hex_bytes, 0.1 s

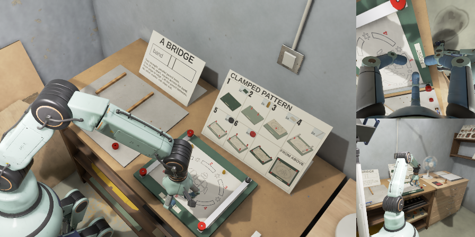R 7 1048 510, 1 100 -1, -100 1 4, 39, tips 0 -28 132, 24 14 133, -24 14 133. Base. Camera 1147, 1 78 63, 100 -1 0

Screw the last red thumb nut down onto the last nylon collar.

73D8DF7ED7FE7ED800B95800800800800800800800800800800800800
